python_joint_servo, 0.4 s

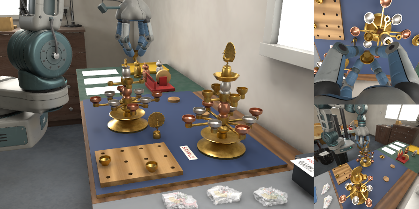R joints 35 -72 3 102 0 75 -12, 465 102 299, 0 0 -100, 67 74 0, 26, tips 0 -21 157, 23 0 157, 0 23 157, -22 0 158. Torso joints 586. Base. Camera 270 -872 460, 25 91 -33, 96 -27 0
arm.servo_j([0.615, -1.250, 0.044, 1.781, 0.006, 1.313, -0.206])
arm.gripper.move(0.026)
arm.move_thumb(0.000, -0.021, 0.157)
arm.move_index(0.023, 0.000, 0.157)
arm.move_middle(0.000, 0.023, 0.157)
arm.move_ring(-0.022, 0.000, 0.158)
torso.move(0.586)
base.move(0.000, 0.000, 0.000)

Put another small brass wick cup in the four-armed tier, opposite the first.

arm.servo_j([0.498, -1.322, 0.155, 1.615, -0.027, 1.370, 0.049])
arm.gripper.move(0.011)
arm.move_thumb(0.000, -0.014, 0.154)
arm.move_index(0.011, 0.000, 0.152)
arm.move_middle(0.000, 0.011, 0.152)
arm.move_ring(-0.009, 0.000, 0.152)
